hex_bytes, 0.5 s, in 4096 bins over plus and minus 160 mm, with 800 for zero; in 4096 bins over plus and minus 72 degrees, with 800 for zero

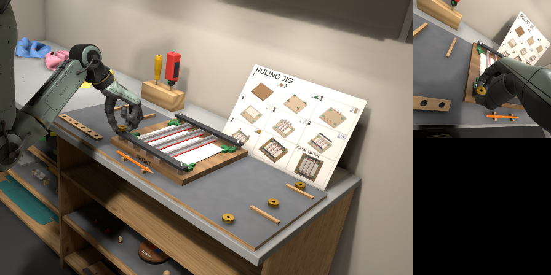R -205 567 1239, -2 100 0, 88 2 48, 21, tips 19 36 148, 31 76 150, 8 77 150, -13 50 70. Base. Camera 1406, 5 42 91, 99 -12 0

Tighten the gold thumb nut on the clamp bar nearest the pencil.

8077FD7F77F7805B16F2880080080080080080080080080080080B7F2800800800
